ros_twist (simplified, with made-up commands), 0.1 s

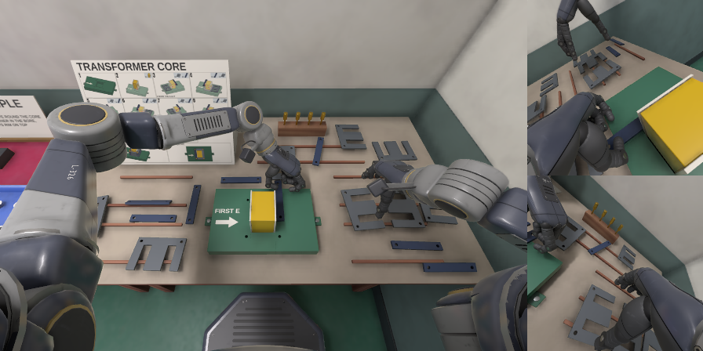R 383 -272 115, 1 0 -100, 100 0 1, 95, tips 15 -8 124, 21 102 125, 4 102 125, -13 102 122, -27 98 105. L 438 -58 37, -26 4 -97, 17 99 -1, 17, tips 18 -25 107, 18 -69 108, 6 -43 74, -10 -41 64, -22 -40 58. Base. Head 0 55. Camera 105 -2 592, 57 0 -82, 0 -100 0

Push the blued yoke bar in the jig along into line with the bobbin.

right_twist: {linear: {x: 0.000, y: 0.000, z: 0.000}, angular: {x: 0.00, y: 0.00, z: 0.00}}
right_gripper: {position: 0.095}
right_thumb: {thumb_x: 0.000, thumb_y: 0.000, thumb_z: 0.000}
right_index: {index_x: 0.000, index_y: 0.000, index_z: 0.000}
right_middle: {middle_x: 0.000, middle_y: 0.000, middle_z: 0.000}
right_ring: {ring_x: 0.000, ring_y: 0.000, ring_z: 0.000}
right_little: {little_x: 0.000, little_y: 0.000, little_z: 0.000}
left_twist: {linear: {x: 0.124, y: -0.036, z: 0.002}, angular: {x: 0.02, y: -0.07, z: -0.04}}
left_gripper: {position: 0.016}
left_thumb: {thumb_x: 0.000, thumb_y: 0.000, thumb_z: 0.000}
left_index: {index_x: 0.000, index_y: 0.000, index_z: 0.000}
left_middle: {middle_x: 0.000, middle_y: 0.000, middle_z: 0.000}
left_ring: {ring_x: 0.001, ring_y: -0.003, ring_z: 0.018}
left_little: {little_x: 0.008, little_y: 0.001, little_z: 0.015}
cmd_vel: {linear: {x: 0.000, y: 0.000}, angular: {z: 0.00}}
head: {pan: 0.00, tilt: 0.00}
